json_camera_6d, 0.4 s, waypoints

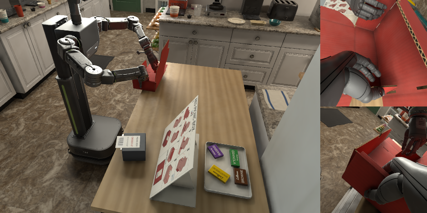R -132 -146 1509, -12 73 68, 14 -66 74, 4, tips 13 30 105, 18 47 106, 4 46 105, -10 44 103, -24 43 92. L -40 -294 1647, 38 66 65, -21 -62 75, 19, tips 13 -22 104, 22 -53 105, 5 -54 105, -9 -35 50, -18 -34 44. Base. Camera 1757, 3 -77 -63
{"right": {"position": [-0.132, -0.146, 1.509], "rotation": [-0.982, -0.186, 0.020, 0.140, -0.662, 0.736], "gripper": 0.004, "thumb": [0.013, 0.030, 0.105], "index": [0.018, 0.047, 0.106], "middle": [0.004, 0.046, 0.105], "ring": [-0.010, 0.044, 0.103], "little": [-0.024, 0.043, 0.092]}, "left": {"position": [-0.040, -0.294, 1.647], "rotation": [-0.901, 0.423, 0.097, -0.213, -0.624, 0.752], "gripper": 0.019, "thumb": [0.013, -0.022, 0.104], "index": [0.022, -0.053, 0.105], "middle": [0.005, -0.054, 0.105], "ring": [-0.009, -0.035, 0.050], "little": [-0.018, -0.034, 0.044]}, "base": [0.000, 0.000, 0.000]}

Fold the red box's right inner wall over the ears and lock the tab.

{"right": {"position": [-0.132, -0.146, 1.510], "rotation": [-0.982, -0.187, 0.022, 0.143, -0.662, 0.736], "gripper": 0.000, "thumb": [0.014, 0.052, 0.096], "index": [0.017, 0.034, 0.101], "middle": [0.003, 0.041, 0.103], "ring": [-0.010, 0.038, 0.100], "little": [-0.024, 0.041, 0.091]}, "left": {"position": [-0.050, -0.331, 1.618], "rotation": [-0.873, 0.487, -0.027, -0.340, -0.567, 0.750], "gripper": 0.075, "thumb": [0.013, 0.007, 0.104], "index": [0.020, -0.084, 0.105], "middle": [0.005, -0.084, 0.105], "ring": [-0.009, -0.034, 0.055], "little": [-0.018, -0.033, 0.049]}, "base": [0.000, 0.000, 0.000]}
